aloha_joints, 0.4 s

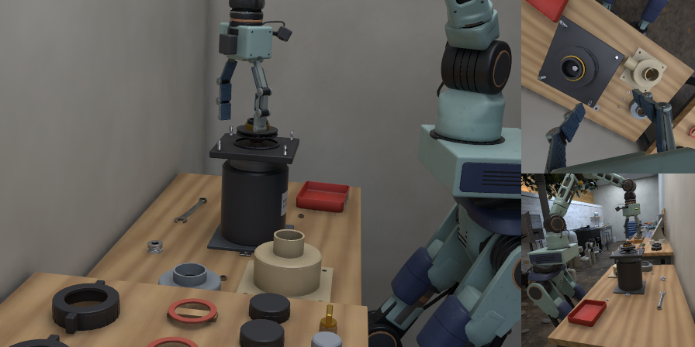R joints -46 29 -54 104 27 60 126, 494 35 289, 1 0 -100, -59 80 0, 104. Torso joints 353. Camera 507 1360 571, -4 -96 -28, -100 3 4
[-0.800, 0.500, -0.937, 1.818, 0.466, 1.050, 2.192, 0.75, 0.353]

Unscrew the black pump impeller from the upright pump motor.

[-0.736, 0.437, -1.040, 1.897, 0.438, 1.055, 2.250, 0.75, 0.353]
